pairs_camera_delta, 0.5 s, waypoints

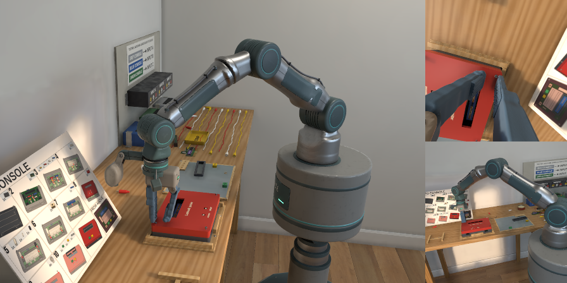R -155 205 1158, -5 94 34, -99 -10 13, 22. Base. Camera 660, 4 -94 -35

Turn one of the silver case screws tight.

position x=+1 y=+9 z=-20 rotation rx=+0.3 ry=+0.1 rz=-0.4 | base forward=+0 left=+0 turn_left=+0.0
